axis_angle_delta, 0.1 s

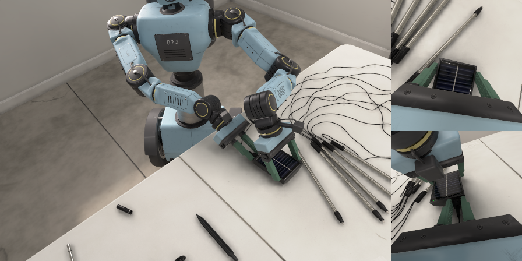R 571 315 23, 57 70 -43, 76 -65 -5, 21. L 622 409 30, 32 38 -87, 76 -65 0, 87. Camera 1159 295 767, -67 -17 -73, -12 99 -12

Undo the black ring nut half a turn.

right position: 0.0 0.1 0.0; rotation: 0.69 0.25 0.68 0.6; gripper: 3.6
left position: 0.0 -0.1 0.0; rotation: 0.17 -0.44 0.88 0.4; gripper: 7.5
